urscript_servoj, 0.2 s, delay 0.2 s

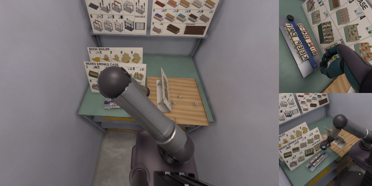R joints -60 52 -39 121 136 37 -128, 447 224 98, 3 -3 -100, 78 62 1, 20, tips 14 28 124, 23 62 125, 7 64 125, -10 43 56, -22 42 51. Torso joints 820. Base. Head 3 57. Camera 11 160 842, 54 2 -84, 5 -100 0
servoj([-1.0511, 0.9083, -0.6834, 2.1193, 2.3745, 0.6393, -2.2358])
rq_move(203)
set_thumb([0.014, 0.028, 0.124])
set_index([0.023, 0.062, 0.125])
set_middle([0.007, 0.064, 0.125])
set_ring([-0.010, 0.043, 0.056])
set_little([-0.022, 0.042, 0.051])
set_torso([0.820])
set_base([0.000, 0.000, 0.0000])
set_head([0.0485, 1.0009])

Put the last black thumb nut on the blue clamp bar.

servoj([-1.0312, 1.0166, -0.6632, 2.0735, 2.3888, 0.7412, -2.3051])
rq_move(243)
set_thumb([0.016, 0.043, 0.120])
set_index([0.023, 0.055, 0.123])
set_middle([0.006, 0.056, 0.122])
set_ring([-0.011, 0.043, 0.056])
set_little([-0.021, 0.041, 0.051])
set_base([0.000, 0.000, -0.0002])
